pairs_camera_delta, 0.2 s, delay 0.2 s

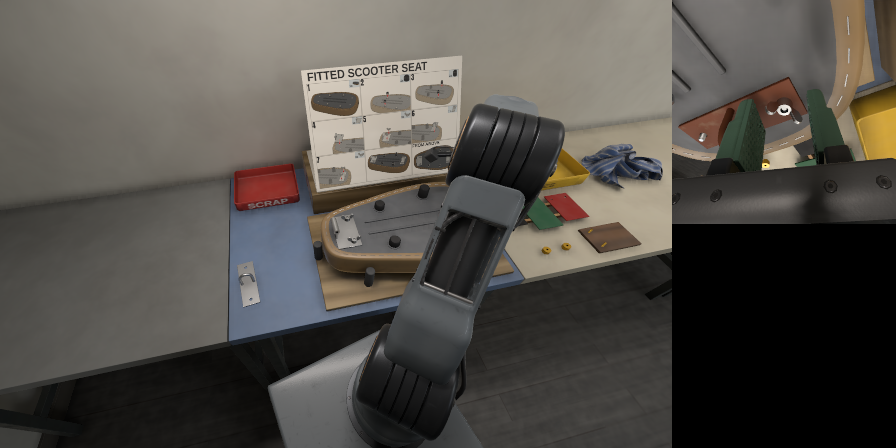R 323 -85 765, 0 64 77, 7 -77 64, 38. Base. Camera 647, 0 -64 -77

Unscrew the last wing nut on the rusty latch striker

position x=+0 y=+0 z=+0 rotation rx=+0.0 ry=+33.4 rz=+40.0 | base forward=+0 left=+0 turn_left=+0.0
